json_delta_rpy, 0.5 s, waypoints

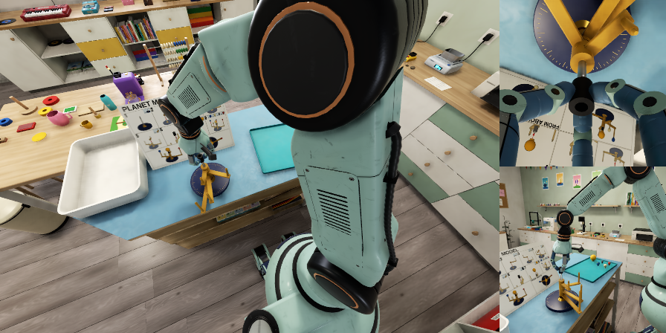R 431 232 193, 12 6 -99, 7 100 6, 14, tips 0 -16 145, 13 7 145, -12 7 145. Base. Camera 36 185 705, 48 -19 -86, -36 -93 0

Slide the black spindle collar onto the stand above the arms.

{"arm": {"position": {"x": 0.1, "y": 1.0, "z": -32.0}, "grip": 0.17, "thumb": {"thumb_x": 0.0, "thumb_y": 28.5, "thumb_z": -18.7}, "index": {"index_x": -31.1, "index_y": -22.9, "index_z": -29.0}, "middle": {"middle_x": 30.1, "middle_y": -20.8, "middle_z": -26.0}}}
